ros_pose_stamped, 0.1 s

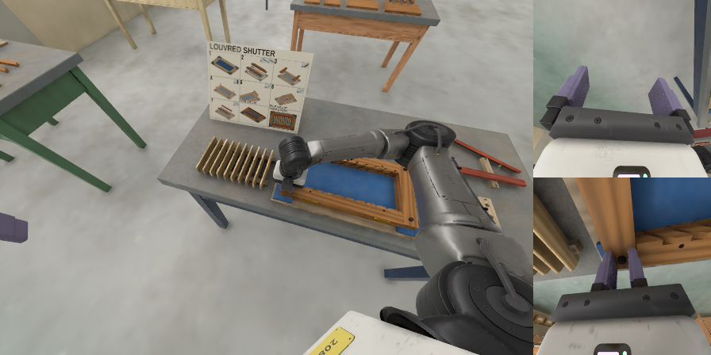R 412 -249 48, 0 0 -100, -76 -65 0, 21. L 501 323 290, 0 0 -100, 0 -100 0, 94. Base. Head -33 60. Camera 216 -36 588, 42 -27 -87, -55 -84 0
right_pose: {position: {x: 0.4116, y: -0.2491, z: 0.0476}, orientation: {x: 0.908, y: -0.420, z: 0.002, w: 0.001}}
right_gripper: {position: 0.0208}
left_pose: {position: {x: 0.5008, y: 0.3232, z: 0.2900}, orientation: {x: 1.000, y: 0.001, z: -0.001, w: 0.000}}
left_gripper: {position: 0.0940}
base: {forward: 0.0000, left: 0.0000, turn_left: 0.000}
head: {pan: -0.577, tilt: 1.046}

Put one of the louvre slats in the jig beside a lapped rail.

right_pose: {position: {x: 0.4124, y: -0.2497, z: 0.0526}, orientation: {x: 0.908, y: -0.420, z: 0.001, w: 0.001}}
left_pose: {position: {x: 0.5007, y: 0.3233, z: 0.2899}, orientation: {x: 1.000, y: 0.001, z: -0.001, w: 0.000}}
base: {forward: 0.0000, left: 0.0002, turn_left: 0.000}
